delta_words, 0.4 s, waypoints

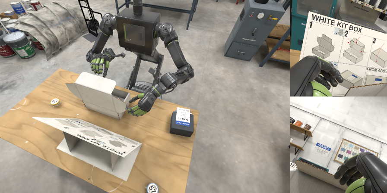R -236 532 587, 0 37 -93, -15 -92 -36, 32, tips 15 22 124, 21 72 125, 4 67 124, -12 71 121, -28 74 109. L -71 570 398, -80 57 15, 19 1 98, 34, tips 15 -23 124, 21 -71 125, 4 -72 125, -13 -72 121, -28 -74 109. Base. Camera 767, 1 78 62, 100 -1 0

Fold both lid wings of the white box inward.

R left 66 down 22 away 38 tipaway 12 ccw 3 tipright 15 open 2t500501500i500500500m500504501r500500500l500500500 L left 1 tipaway 0 open 1t500500500i500500500m500500500r500500500l500500500 B500500500
